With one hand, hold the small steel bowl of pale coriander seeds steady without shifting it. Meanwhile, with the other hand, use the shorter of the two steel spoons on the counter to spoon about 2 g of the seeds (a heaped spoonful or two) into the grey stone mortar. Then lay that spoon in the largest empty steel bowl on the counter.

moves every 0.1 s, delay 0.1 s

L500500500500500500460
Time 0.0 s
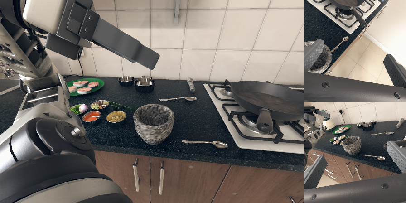C531 R568522257447510584585507553110e596580177 L496513306584550519531483406110e426540335

L500503503500501501460
L501507507501503502460
L503516515502506505478
L504525523503510508500
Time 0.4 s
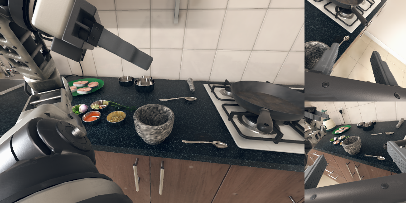C531 R568522257447510584585507553110e596580177 L497516309583553515527486405048e429545336

L505532530503513511500
L505536534503514512500e507537493
L505538535504514512500e492528485
L504539536504514513500e484516484
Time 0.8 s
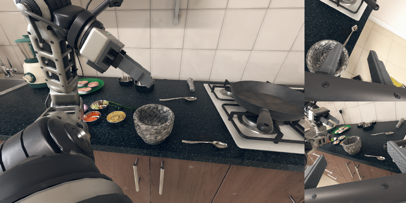C531 R568522257447510584585507553110e596580177 L499529321576564503511492401048e433558335

L504538537504515513500e481503486
L504537538505515513500e481493490
L504536536505514512500e486488495
L504534533504513511500
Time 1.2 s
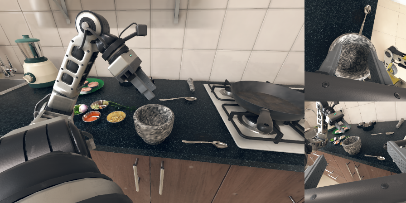C531 R568522257447510584585507553110e596580177 L501545336562578492489498401048e426561329

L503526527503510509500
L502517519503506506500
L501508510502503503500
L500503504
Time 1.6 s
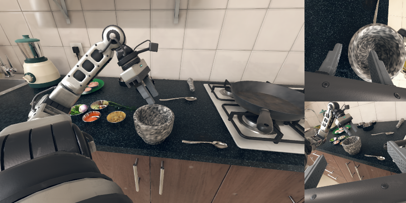C531 R568522257447510584585507553110e595580177 L502555346552585487476499403048e424556330

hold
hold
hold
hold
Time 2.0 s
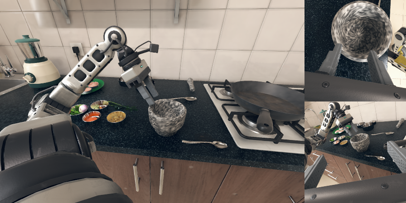C531 R568522257447510584585507553110e595580177 L502556347551585487476500403048e424556330

L504499497501500502484
L510499494501500504500
L519499489502499508500
L526500484503499511500
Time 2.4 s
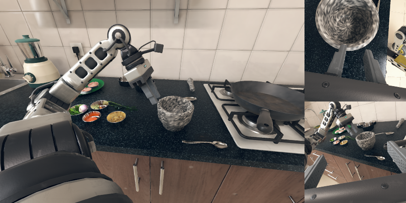C531 R568522257447510584585507553110e596580177 L505555345548587488476500403032e424552331

L531501481503498514500
L532501480503498515500e524409505
L534502479503498515500
L536503478503498515500
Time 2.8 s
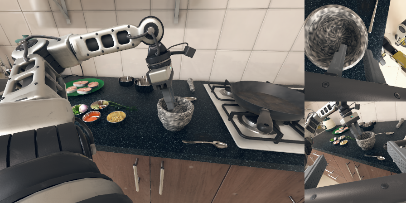C531 R568522257447510584585507553110e596580177 L518556337528596494479500402032e429519335

L536505478503498515500
L535509478503498514500
L531514480502498513500e562474494
L527517482502499511500e555492500
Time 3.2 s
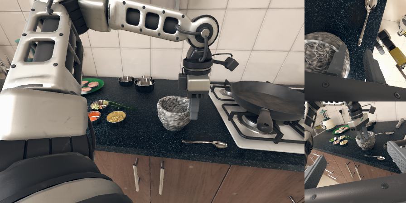C531 R568522257447510584585507552110e596579177 L534560327503600499482500402032e461490332

L520514487502499508500e540502503
L513509492501499505500e525504502
L506504496500500502500e512503501
hold
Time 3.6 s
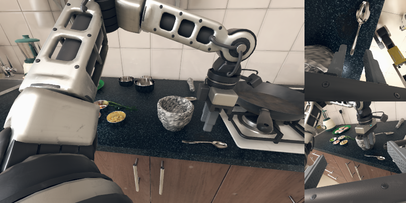C531 R568522257447510584585507553110e595580177 L540564323494600501483500401032e473491333

hold
L500500500
L500501500
L501506500501500500500e501506504
L502512499502500500500e503511507
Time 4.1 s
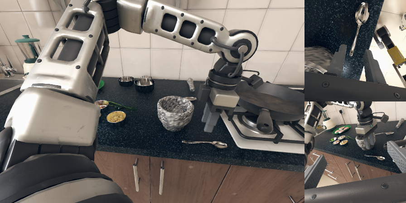C531 R568522257447510584585507553110e596580177 L540565323495600501483500401032e474492333

L503522499503501499500e508511506
L504529498504501499500e511512506
L503529498504501500500e511515508
L503524499503501499500e509513506
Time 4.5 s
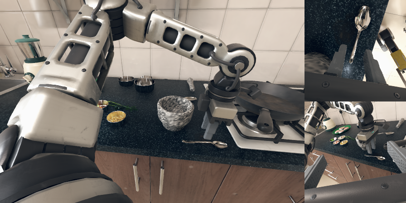C531 R568521257447510584585507553110e596579177 L541574322495600506482505402032e478498336

L502517500
L500512500
L500507500
L500504500
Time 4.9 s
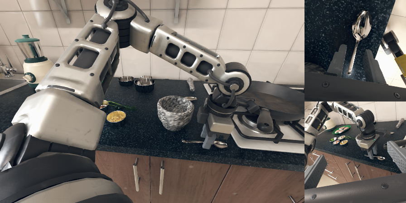C531 R568521257447510584585507553110e596579177 L542581322496600508481507402032e480500337

L500502500
hold
hold
L500500500500500500468
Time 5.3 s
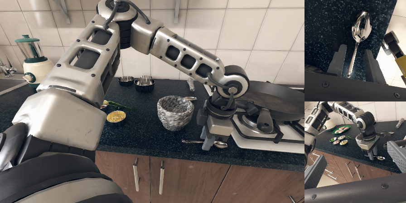C531 R568521257447510584585507553110e596579177 L542582322496600508481507402032e480500337

hold
hold
hold
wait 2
L500496500
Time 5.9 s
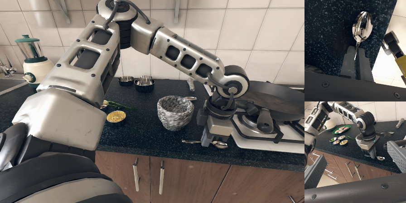C531 R568521257447510584585507553110e596579177 L542582322496600508481507402005e480500337

L500491500
L500483500
L499477500500499501500
L496473497499493501500
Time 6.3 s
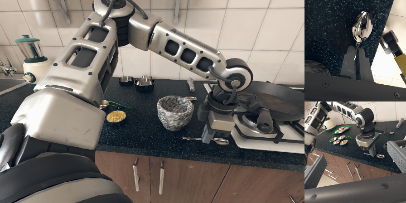C531 R568521257447510584585507553110e596579177 L542577322496600508481507402005e479498337

L492473494498486501500
L486478490497478501500e487492497
L483485487497471502500e487493497
L484488485496468502500e488493496
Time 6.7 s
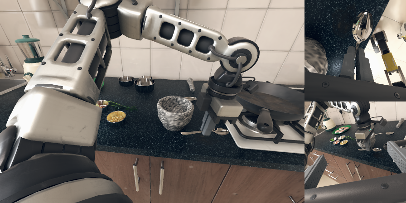C531 R568522257447510584585507553110e596580177 L537566318493600502513503401005e473494334

L486488485496467503500e488498499
L488487487496467503500e489502502
L490487489496468502500e488500501
L493486489496468502500e489496497
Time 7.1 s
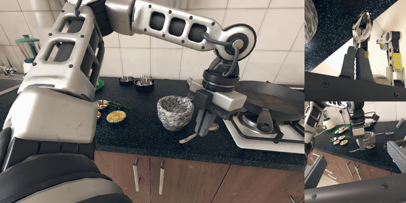C531 R568522257447510584585507553110e596580177 L531561312491599492557499418005e468493334

R499500500500500500460 L494487490496468502500e489494495
R497502505500500500460 L496487493496467502500e489494495
R492505511501500500460 L497486495496467502500e489495496
R485510521502499500462 L499486496496468502500e489495495
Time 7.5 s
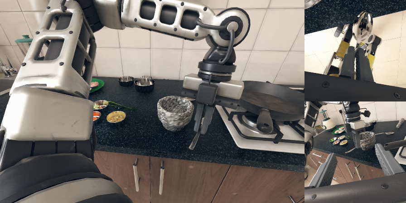C531 R567522259447510584585507553057e596580177 L530556309494599484586497450005e464491333

R480515530502499499500 L499487498496468502500e489495494
R475517536502499499500 L500487501496468502500e488496495
R473518538503499499500 L500487504496468502500e488497495
R472519540503499500500 L500487506496468503500e487497495
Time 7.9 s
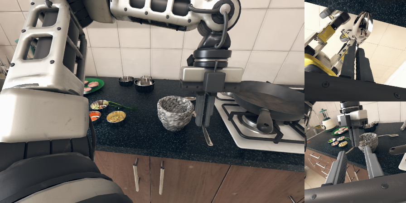C531 R558528272446508584584504554032e593584185 L529550309500597476600498495005e459489331

R472520540503499500500 L500487508497468502500e487497495
R474519538 L500488509497470502500
R477517534502500499500 L499489509497473502500
R483512525502500499500 L499492508498480501500
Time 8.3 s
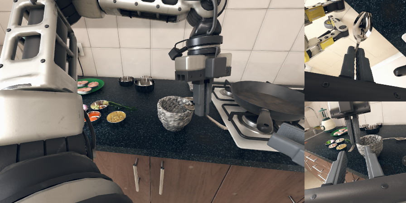C531 R545537290444505583583501556032e585590199 L529544313510596474590503544005e452487328

R489508515 L499495505499487501500
R496504507 L500498502
hold
L500500500500500500500
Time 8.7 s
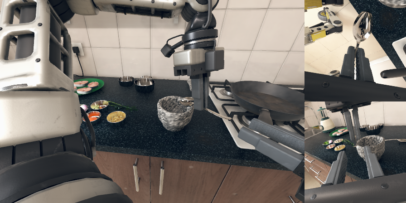C531 R542539294444504583583500556032e583591202 L529543314512596474584504555005e450487327

hold
R500500500
R498500503
R496500506
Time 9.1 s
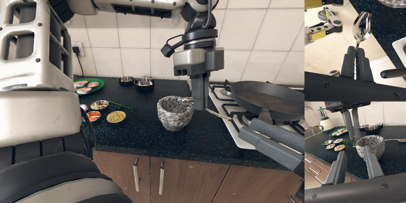C531 R542539295444504583583500556032e583591202 L529543314512596474584504555005e450487327

R493501511501500501500
R490501514
R489501515
R490500514
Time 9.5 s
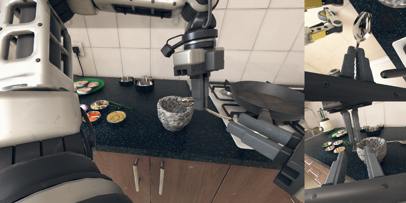C531 R539540299444503583583500556032e581591205 L529543314512596474584504555005e450487327

R493501511
R496501506
R498500503
R500500501
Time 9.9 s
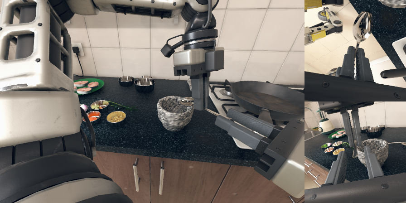C531 R536540304444503583583500556032e579591210 L529543314512596474584504555005e450487327

hold
R501500499500500500468
R500500500
hold
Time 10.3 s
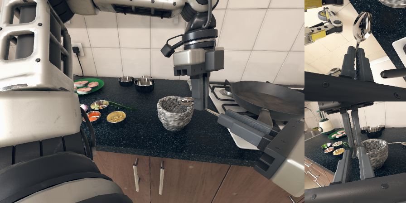C531 R536540303444503583583500556008e580591210 L529543314512596474584504555005e450487327

hold
hold
L500500500
hold
hold
R500500500 L500500500500500500527
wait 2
